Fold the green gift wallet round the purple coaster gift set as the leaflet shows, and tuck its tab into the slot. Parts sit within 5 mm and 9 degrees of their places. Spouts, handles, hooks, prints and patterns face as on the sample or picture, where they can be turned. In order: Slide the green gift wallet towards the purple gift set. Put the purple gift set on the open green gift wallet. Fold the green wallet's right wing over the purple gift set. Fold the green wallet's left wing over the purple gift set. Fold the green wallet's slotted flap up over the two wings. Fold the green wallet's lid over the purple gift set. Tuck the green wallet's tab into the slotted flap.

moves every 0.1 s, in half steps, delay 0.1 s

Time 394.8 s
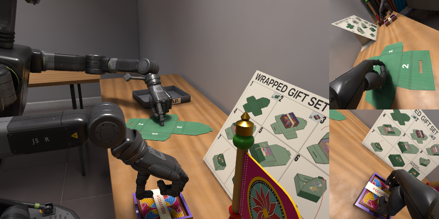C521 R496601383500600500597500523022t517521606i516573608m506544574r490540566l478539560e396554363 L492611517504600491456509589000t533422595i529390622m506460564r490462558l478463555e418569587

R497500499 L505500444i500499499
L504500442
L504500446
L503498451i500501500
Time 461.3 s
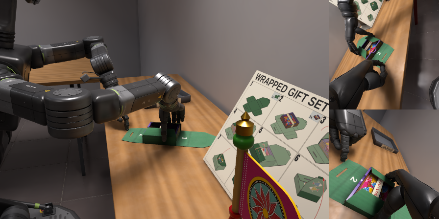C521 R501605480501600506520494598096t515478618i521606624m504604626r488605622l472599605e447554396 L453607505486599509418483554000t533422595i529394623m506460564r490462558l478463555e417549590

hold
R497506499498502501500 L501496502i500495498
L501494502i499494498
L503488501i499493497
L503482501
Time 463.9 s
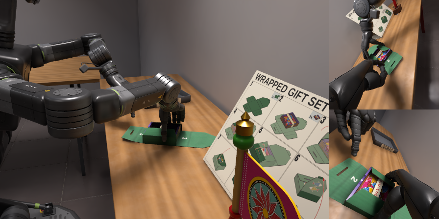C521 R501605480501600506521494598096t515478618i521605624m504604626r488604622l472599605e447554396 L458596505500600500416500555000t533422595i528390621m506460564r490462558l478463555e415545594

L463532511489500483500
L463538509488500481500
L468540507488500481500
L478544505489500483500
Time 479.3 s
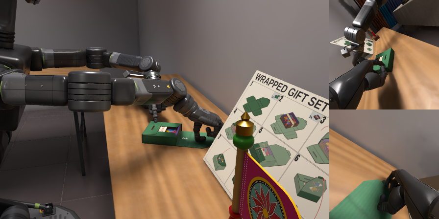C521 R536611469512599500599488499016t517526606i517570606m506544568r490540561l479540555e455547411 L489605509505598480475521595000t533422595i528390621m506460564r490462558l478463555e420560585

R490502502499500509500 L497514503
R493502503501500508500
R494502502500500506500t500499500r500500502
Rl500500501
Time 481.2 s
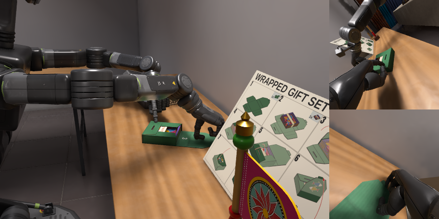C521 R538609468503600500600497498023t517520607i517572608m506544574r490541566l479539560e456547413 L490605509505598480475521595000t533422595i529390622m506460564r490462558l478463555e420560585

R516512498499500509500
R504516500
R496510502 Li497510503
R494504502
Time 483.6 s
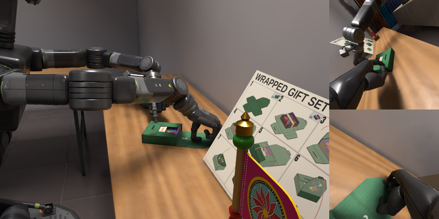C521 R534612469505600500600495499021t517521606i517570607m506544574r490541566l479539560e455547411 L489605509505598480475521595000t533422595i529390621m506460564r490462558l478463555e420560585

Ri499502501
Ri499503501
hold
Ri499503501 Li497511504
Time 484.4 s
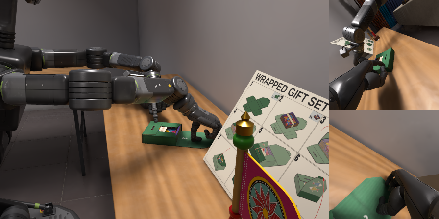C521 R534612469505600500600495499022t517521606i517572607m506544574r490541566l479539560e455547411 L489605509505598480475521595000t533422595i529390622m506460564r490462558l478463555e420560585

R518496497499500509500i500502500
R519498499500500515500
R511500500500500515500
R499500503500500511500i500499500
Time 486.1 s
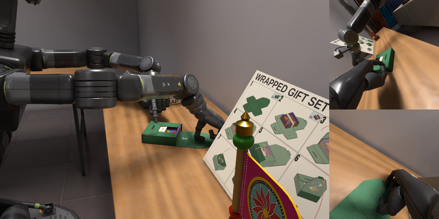C521 R536612468493600500600507498023t517521606i516574608m506544574r490541566l479539560e457547416 L490605509505598480475521595000t533422595i529390621m506460564r490462558l478463555e420560585

R495480504499500509500
R495474504499500513500i501494498
R493470505501500517500
R492464506501498519500
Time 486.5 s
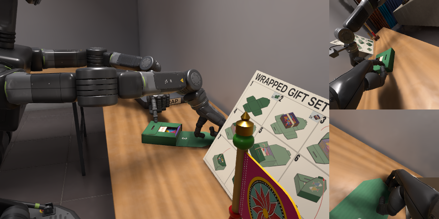C521 R536609468486599500599514498023t517521606i516574608m506544574r490541566l479539560e458546418 L490605509505598480475521595000t533422595i529390621m506460564r490462558l478463555e420560585

R489462505500498522500i501493498e507484534
R488460507500498522500 Li497510502
R484458509500500522500
R480456508500500520500 Li497509502
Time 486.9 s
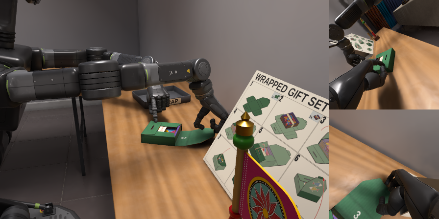C521 R535601468473596501596527498022t517521606i517573607m506544574r490541566l479539560e459543423 L489605509505598480475521595000t533422595i529391621m506460564r490462558l478463555e420560585

R476454510499498518500
R470454510499498513500 Li496508503
R465454510499500509500i500498500
R459456511500500504500i500499500
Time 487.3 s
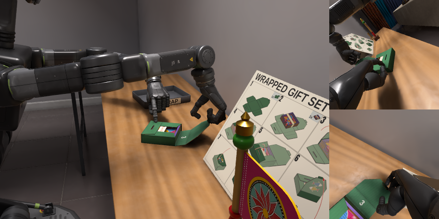C521 R530593470461592501592539498021t517521606i517569606m506544574r490541566l479539560e459540427 L489605509505598480475521595000t533422595i529391621m506460564r490462558l478463555e420560585

R453460511i500501500 Li497510504
R448468511i500501501e484474468 Li497510504
R444478512501500497500i499502501
R440494512500500494500
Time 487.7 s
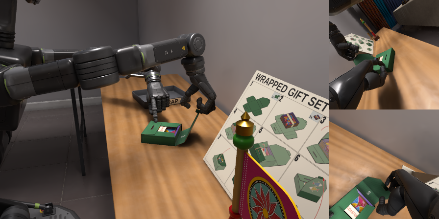C521 R521585472460592500592540498021t517521606i517570607m506544574r490541566l479539560e457535421 L489605509505598480475521595000t533422595i529391621m506460564r490462558l478463555e420560585

R438508513499500487500i500502500
R436514513499500483500i500501500
R434518514500500480500
R437524515500498480500 Li497509503
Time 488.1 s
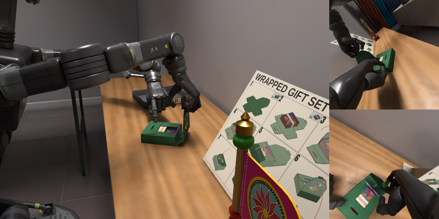C521 R509586474468595500595532498022t517521606i517573607m506544574r490541566l479539560e453533412 L489605509505598480475521595000t533422595i529391622m506460564r490462558l478463555e420560585

R443528513501498482500
R453528511501500487500
R466522507501500491500e494498492
R481514506i500500501e499500498
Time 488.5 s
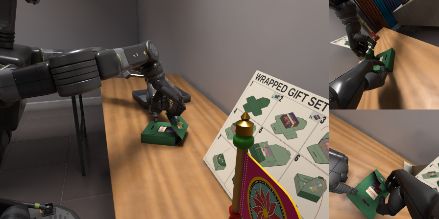C521 R498591477481598501598519499022t517521606i517573607m506544574r490541566l479539560e450535405 L489605509505598480475521595000t533422595i529391622m506460564r490462558l478463555e420560585

R491506504499500498500e501498502
Li497508502
hold
hold
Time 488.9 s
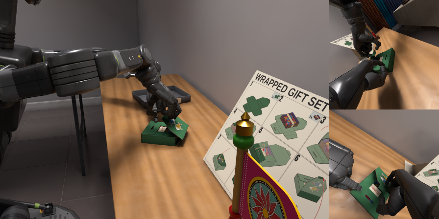C521 R496593478483599500598517498023t517521606i517573608m506544574r490541566l479539560e450535404 L489605509505598479475521595000t533422595i528391622m506460564r490462558l478463555e420560585

Li498508503
Ri500499499
hold
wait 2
R502488499499500498500t499498500i499502500
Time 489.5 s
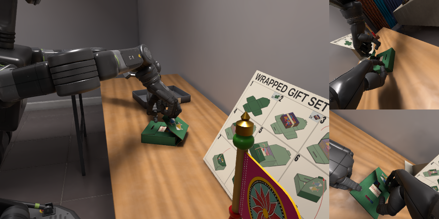C521 R496593478483598500598517498022t517521606i517572607m506544574r490541566l479539560e450534404 L490605509505598480475521595000t533422595i529390621m506460564r490462558l478463555e420560585

R510476498500502496500t499493503i498508502
R527460497500502494500t499488510i498516511
R544450497500502494500t499487515i498519517
R563444495500502494500t501490514i500511514
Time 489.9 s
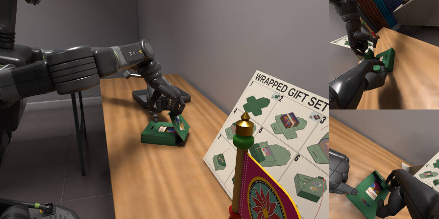C521 R500588477486599500599514497038t516512613i514586616m506544574r490541566l479539560e449533405 L489605509505598480475521595000t533422595i529390621m506460564r490462558l478463555e420560585

R577446492500502494500i502499507
R590458487500500496500t500498503i501496502e514492533
R596474482t500499501i500498500e515496537
R603490477i500500499
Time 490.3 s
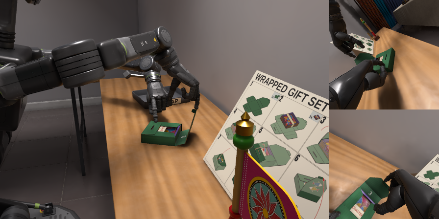C521 R516579475488599500599512497048t516504625i515591627m506544574r490541566l479539560e451531409 L490605509505598480475521595000t533422595i529390621m506460564r490462558l478463555e420560585

R605504476500500500500t499499500i500500499
R593520479500500504500 Li497508502
R575534482500500504500
R544546491500500506500
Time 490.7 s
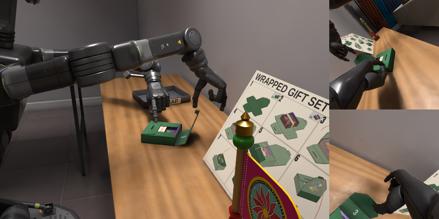C521 R536580470486599500599514497049t515503625i515591626m506544574r490541566l479539560e456534420 L490605509505598480475521595000t533422595i529390621m506460564r490462558l478463555e420560585

R512548497501500508500
R481538506499500513500 Li497509503
R458524509499502518500
R447516513500500526500e500498506 Li497510503
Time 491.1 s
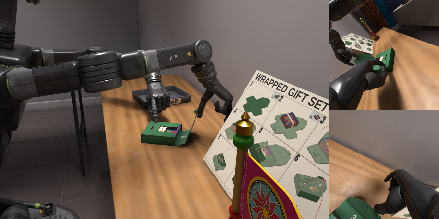C521 R537589470478598500597522497049t515503625i515591625m506544574r490541566l479539560e459539425 L490605509505598480475521595000t533422595i529390621m506460564r490462558l478463555e420560585

R445516514502500532500
R446516516501500534500 Li497510504
R447520513500500537500 Li497509504
R449526513499500535500
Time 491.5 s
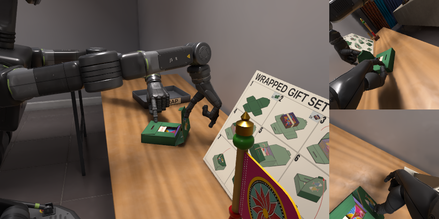C521 R526592472458591502590542497049t515503625i515591625m506544574r490541566l479539560e459539426 L489605509505598480475521595000t533422595i529390621m506460564r490462558l478463555e420560585

R455530512500500530500
R464528513502500525500t500500499 Li498509503
R469528513502500521500 Li498508503
R475522513501500513500
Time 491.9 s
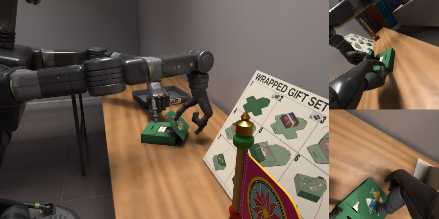C521 R517598475440580502580560498049t514503624i515591625m506544574r490541566l479539560e460543430 L489605509505598480475521595000t533422595i529390622m506460564r490462558l478463555e420560585

R480516508499500507500t501499500 Li498508502
R486506504
R490502502 Li497507502
R494500500500500500500 Li497508503
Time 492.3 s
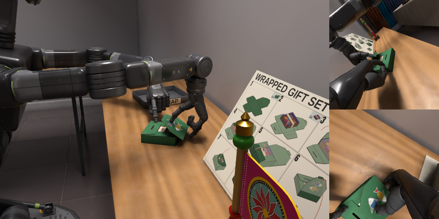C521 R513601477436577502577564497050t515503624i515591625m506544574r490541566l479539560e461546431 L490605509505598480475521595000t533422595i529390621m506460564r490462558l478463555e420560585

hold
Rt501500501
hold
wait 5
Rt501500499 Li498509502
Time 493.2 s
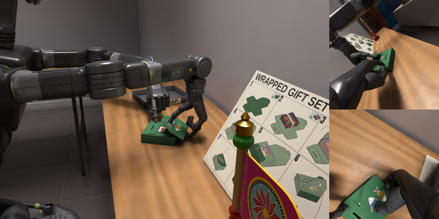C521 R513601477436577502577564498050t515503625i515591625m506544574r490541566l479539560e461546430 L489605509505598480475521595000t533422595i529390621m506460564r490462558l478463555e420560585

R498498501t500500499
R496496502
R494496502 Li498509503
R492494501501500497500
R490494502500500496500
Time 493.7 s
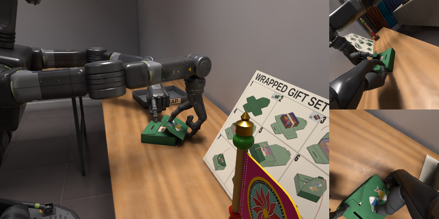C521 R512601477436577502577564498049t515503624i515591625m506544574r490541566l479539560e461545430 L490605509505598480475521595000t533422595i529390621m506460564r490462558l478463555e420560585

R486494502499500492500 Li497510504
R482494503499500487500
R479494502499500481500
R477494503499502477500e483480455
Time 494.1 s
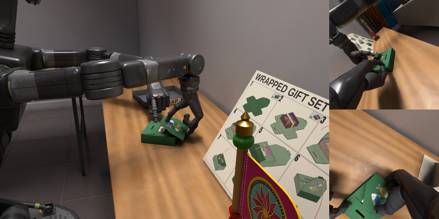C521 R510600477441581501581559498049t515503624i515591625m506544574r490541566l479539560e459544425 L490605509505598480475521595000t533422595i529390621m506460564r490462558l478463555e420560585

R474494504499500472500 Li498509503
R470492506500500470500t500500501
R470494506500500468500
R474496504499500472500
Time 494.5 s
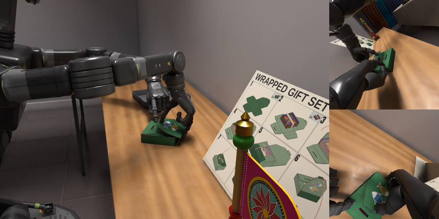C521 R506599478459591501591541497051t515503624i515593625m506544574r490541566l479539560e456540416 L490605509505598480475521595000t533422595i529391622m506460564r490462558l478463555e420560585

R478498505500500480500
R486498504502500488500t500505500i501493501m500500499r500500499l500500499
Rt500511500i501487501m500500497r500500497l500500498
Rt500516499i501482500l501500497 Li497508502
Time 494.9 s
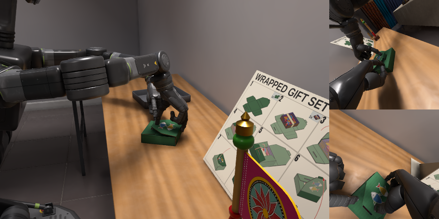C521 R503599479471596501596529497047t515505625i515591626m506544574r490541565l479539559e453539410 L490605509505598480475521595000t533422595i529391622m506460564r490462558l478463555e420560585

Rt500509500i500488500m500500497r500500497
Rt500502500i500492500m500500497r500500497l501501497
Rt500495500i501497500m500500497
Rt500494500i501498500m500500497r500500497l500500498 Li497509503
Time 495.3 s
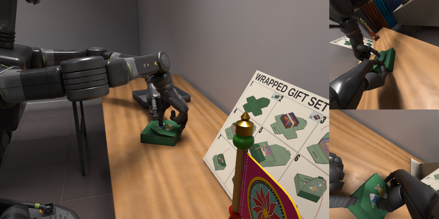C521 R503600478471596502596529496036t515515625i515587626m506544570r491541561l479539555e453539410 L490605509505598480475521595000t533422595i529390621m506460564r490462558l478463555e420560585

Rt500493500i501499500m500500497r499501498l500501499
Ri501499500m500500499r499501500
R497498503t500496500i500499500m500500502r500500502l500500501
Ri500499500m500500503l500499502
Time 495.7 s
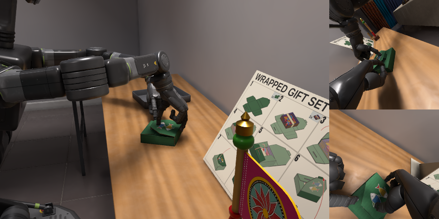C521 R503599478471596502596529497044t515508625i515589625m506544567r490541560l479540554e453539410 L490605509505598480475521595000t533422595i529390621m506460564r490462558l478463555e420560585

Rm500500503r500500502l500499502
R498498501m500500502r500500502l500500502 Li497509504
R500498500i501499500m500500502r500500502
Rt500499499l500500502
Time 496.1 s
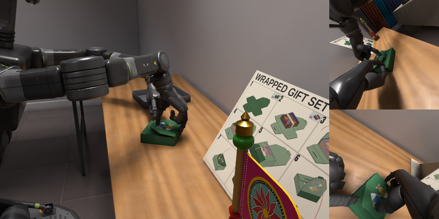C521 R503599479471596501596529497046t515506625i515590625m506544571r490541563l478540557e453539410 L490605509505598480475521595000t533422595i529390621m506460564r490462558l478463555e420560585

Rr500500501 Li497508503
R500498500t500499500m500500501 L496518502
Rr500500501 Li497507502
Rm500500501
hold
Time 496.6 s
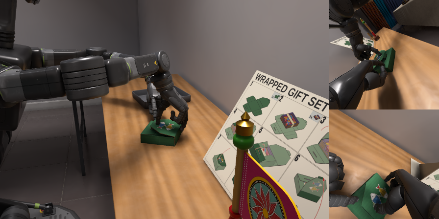C521 R503599479471596501596529497047t515505624i515590625m506544572r490541564l478539558e453539410 L489605509505598480475521595000t533422595i529390621m506460564r490462558l478463555e420560585

Li497509503
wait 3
R500500500499500498500 Li497510503
hold
R500500500499500498500t500499500i500500501
R498498501499500498500
R498498501
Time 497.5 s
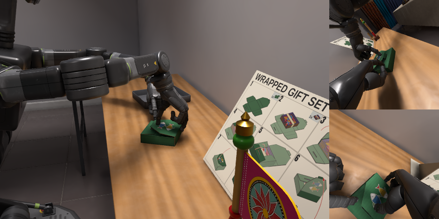C521 R503600478472596501596528497047t515505624i515590625m506544573r490541564l478539558e453539410 L489605509505598480475521595000t533422595i529390621m506460564r490462558l478463555e420560585

Rt499500500i500499500
Rt500505500i500495500m500500499r500500499l501500499
Rt500508500i500492500m500500497r500500497l501500497
Rt500506500
Rt500501500i500497500m500500497r500500497
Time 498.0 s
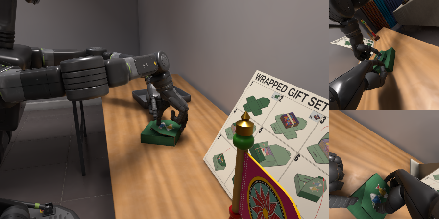C521 R503600478472596501596528497043t515508625i515588626m506544571r490541563l479539557e453539410 L490605509505598480475521595000t533422595i529390621m506460564r490462558l478463555e420560585

Rt500498500i500499500m500500497l500501498
R498498501t500497500i500500499m500500499l500501499
Rt500496500i500501500m500500501r500500501l500500501 Li498509503
R500498500i500501500m500500502
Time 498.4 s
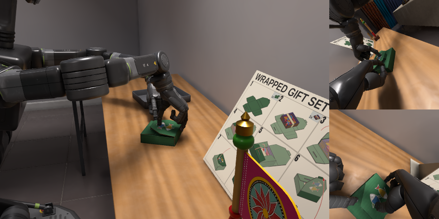C521 R503600478472596501596528497042t515509625i515587626m506544568r490541560l479540554e453539410 L489605509505598480475521595000t533422595i529390621m506460564r490462558l478463555e420560585

Rm500500502r500500502l500499502
R503498501t500498500i500501500m500500502r500500502
Rm500500502l500500502
Rt500497500i500502500m500500504r500500502
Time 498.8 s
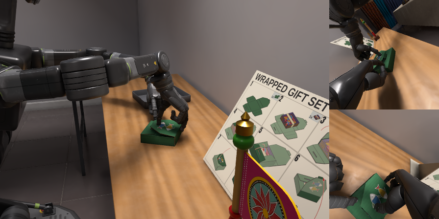C521 R504599478472596501596528497045t515506625i515588626m506544570r490541563l478539557e453539410 L490605509505598480475521595000t533422595i529390621m506460564r490462558l478463555e420560585

Rt500497500l500500502
Rt500497500r500500502
hold
Rl501500501 Li497509503
hold
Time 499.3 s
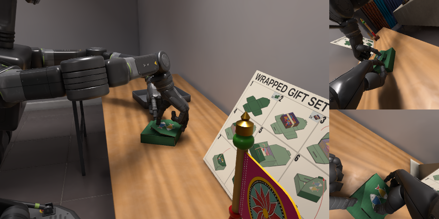C521 R504599478472596501596528497050t515502625i515590626m506544574r491541566l479539560e453539410 L490605509505598480475521595000t533422595i529390621m506460564r490462558l478463555e420560585

hold
R500500500499500498500
R498500501500500496500
R498502501500500494500
R497502499501500491500t500500499
hold
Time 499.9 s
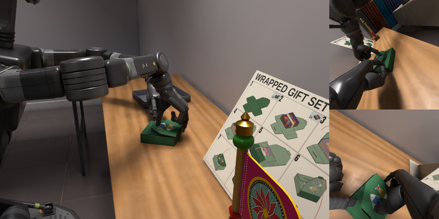C521 R504600478475597501597525497050t515502625i515590626m506544574r491541566l479539560e453539409 L489605509505598480475521595000t533422595i529390621m506460564r490462558l478463555e420560585

R498500501500500496500
hold
R498500501499500498500
Rt500501501
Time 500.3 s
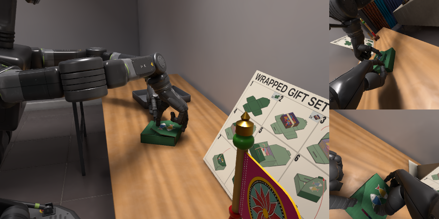C521 R504600478478598501597522497050t515502624i515590626m506544574r491541566l479539560e453540409 L489605509505598480475521595000t533422595i529390621m506460564r490462558l478463555e420560585

hold
hold
R498498501
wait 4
Rt501501500
R498498501
R496500502499500498500
